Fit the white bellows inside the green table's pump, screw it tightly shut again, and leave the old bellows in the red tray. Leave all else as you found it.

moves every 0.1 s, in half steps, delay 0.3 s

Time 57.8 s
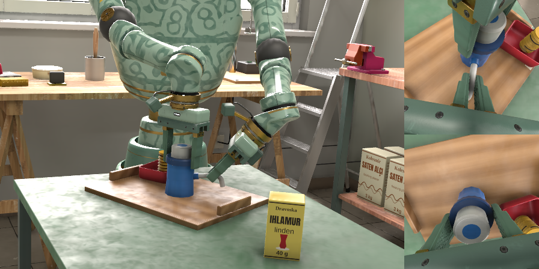C513 R493600605500600500434500575068e448527659 L510606603436577505508500600010e546542669

R499502502500604500500
R499502502500606500500
R501502503502606501500
R501502503502606501500
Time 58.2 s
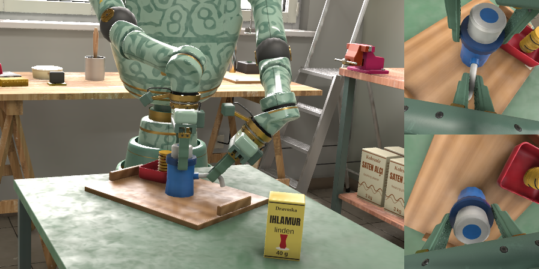C513 R493600605500600500509500600068e448527659 L510606603436577505509500600010e546541669

R501502503500604500500
R501502503500604500500
R501502503502606501500
R501502503500606500500
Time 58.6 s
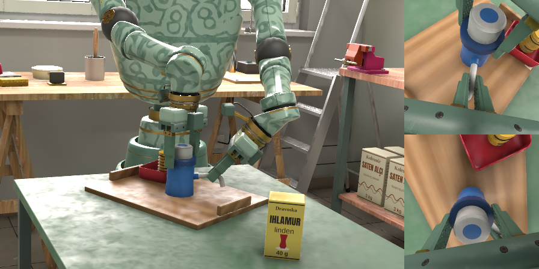C513 R493600605500600500579500562068e449528660 L510606603436577505509500600010e546541669

R501502503500606500500
R501502503501606498500
R501502503500606500500
R501502503502600501500e504498498
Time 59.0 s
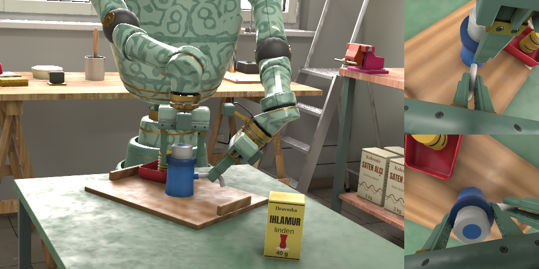C513 R493600605500600500599500485068e450529661 L510606603436577506509500600010e546541669

R501502503501582498500
R501502503500560500500
R501502503500532500500
R502502501501510498518
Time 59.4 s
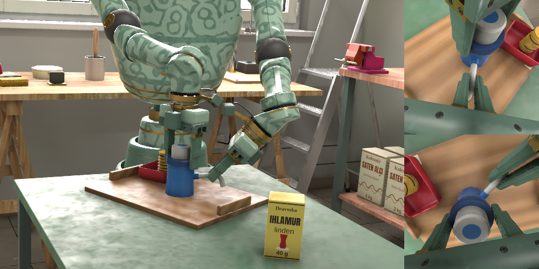C513 R493600605500600500563500423068e450530661 L510606603436577506509500600010e546542669

hold
hold
hold
R499498502500496500500
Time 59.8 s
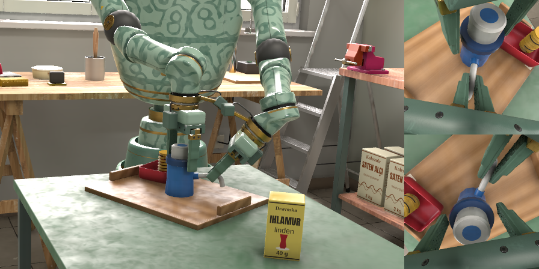C513 R493601605500600501551500414086e451529661 L510606603436577506509500600010e546542669

R499498502500478500500
R499500502499456502500
R500498500500430500500
R500498500500410500500
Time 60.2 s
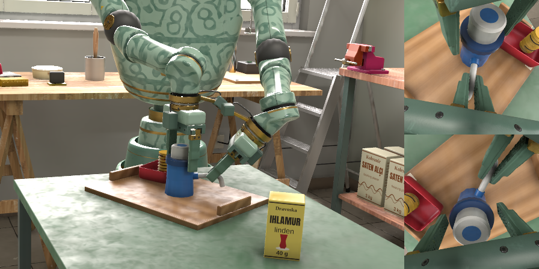C513 R493601605500600501557500418086e451529661 L510606603436577505509500600010e546542669

R499500502500404500500
R499500502500402500500
R500498500500402500500
R500498500500400500500
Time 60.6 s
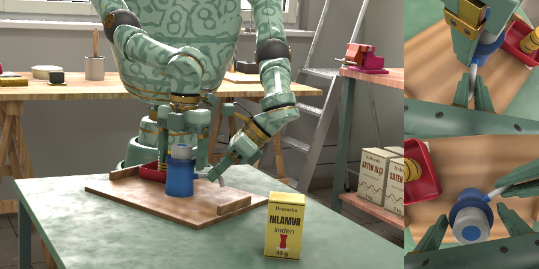C513 R493601605500600501595501468086e450529661 L510606603436577505509500600010e546542669

R500498500500400500500
R500498500501402498500
R499498502500400500500e492494493
R499498502500400500500
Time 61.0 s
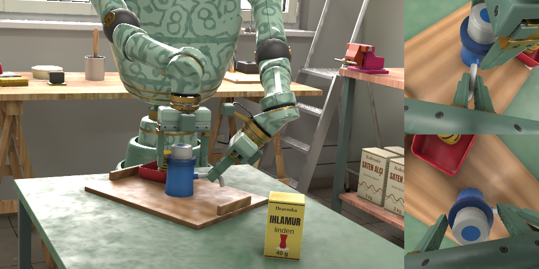C513 R493601605499600500591500542086e450528660 L510606603436577505509500600010e546542669

R499500502500400500500
R500500500500402500500
R500498500500402500500
R500498500501400498500
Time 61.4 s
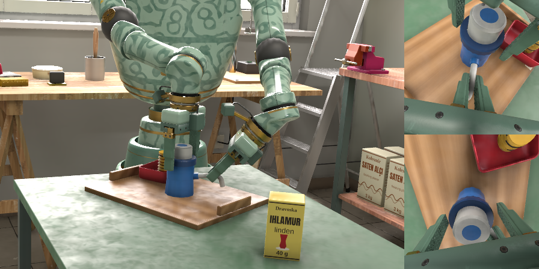C513 R493601605499600501535500594086e449527659 L510606603436577505509500600010e546541669

R499498502500402500500
R499498502498402499500
R499500502500400500500
R500500500500404500500
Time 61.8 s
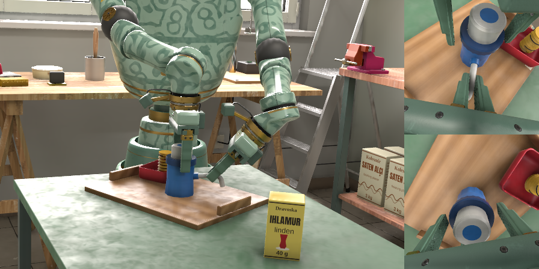C513 R493601605499600501461499592086e449527659 L510606603436577505509500600010e546541669

R500498500500422500500
R500498500500444500500
R500498500500470500500
hold
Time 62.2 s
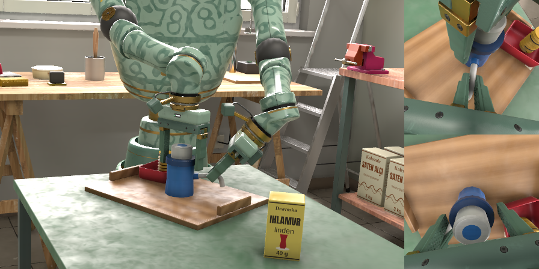C513 R493601605499600501411499546086e448527659 L510606603436577505509500600010e546541669

R499500502
R499500502500502500460
R500500500500500500460
R500498500500500500460
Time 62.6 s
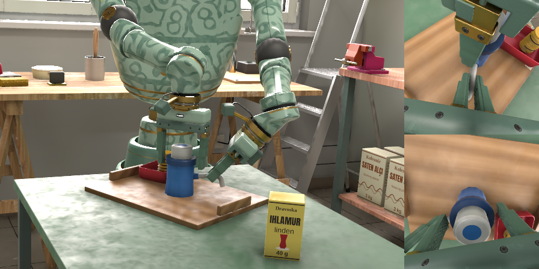C513 R493601605499600501406499533086e449527659 L510606603436577505509500600010e546541669

R500498500500500500490
R500498500498500499490
R500498500498500499490
hold
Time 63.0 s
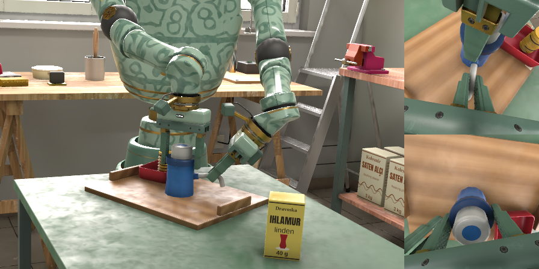C513 R493601605499600501406499533067e449526659 L510606603436577505508500600010e546541669

hold
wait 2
R502498501500522500500
R502498501500546500500
R502498501500570500500
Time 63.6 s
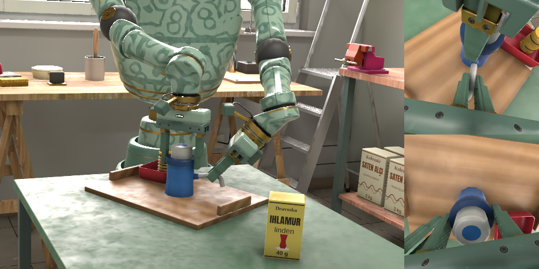C513 R493601605499600500406499533067e448527659 L510606603436577505509500600010e546541669

R499500502500588500500
R499500502500596500500
R499498502500596500500e497500498
R500498500500598500500
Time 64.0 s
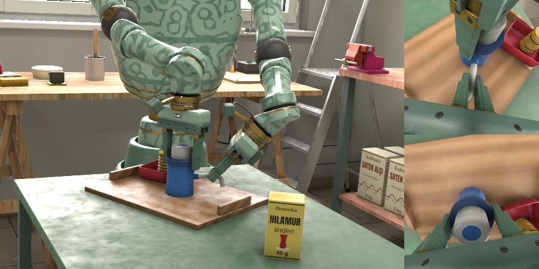C513 R493601605499600501428499569067e449527659 L510606603436577505509500600010e546541669

R500500500500598500500
R501500503500598500500
R501498503500598500500
R499498502500596500500
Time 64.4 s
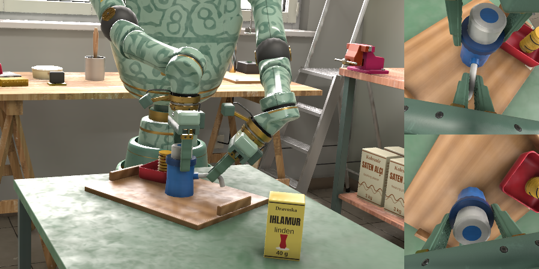C513 R493601605500600501494499600067e449527659 L510606603436577505509500600010e546541669

R502500501500592500500
R502500501500580500500
R501498503500566500500
R501498503500548500500
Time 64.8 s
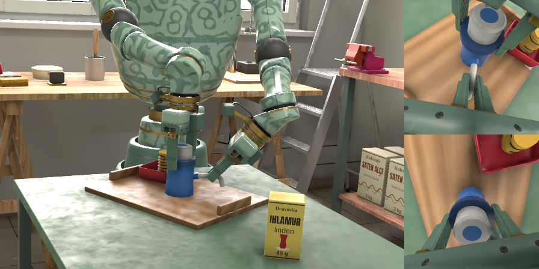C513 R493601605500600500569500572067e449528660 L510606603436577506509500600010e546541669

R500498500502534501500
R500498500502518501500
hold
hold
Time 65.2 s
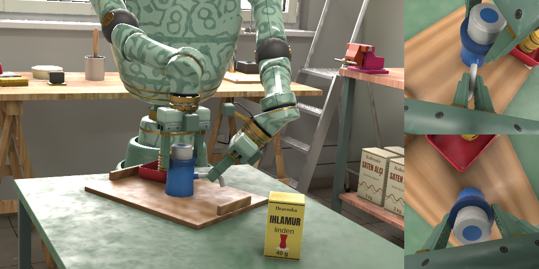C513 R493601605500600500591500542067e450528660 L510606603436576506509500600010e546541669

R499500502500520500500
R501500503500544500500
R501500503500564500500
R501498503502578501500
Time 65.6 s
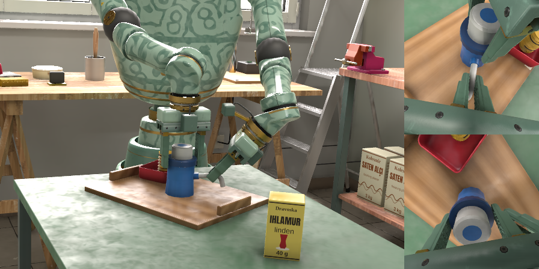C513 R493601605500600501594500535067e450528660 L510606603436576506509500600010e546541669

R501498503502576501500
R501500503500566500500
R501500503500548500500e497498498
R501498503500534500500
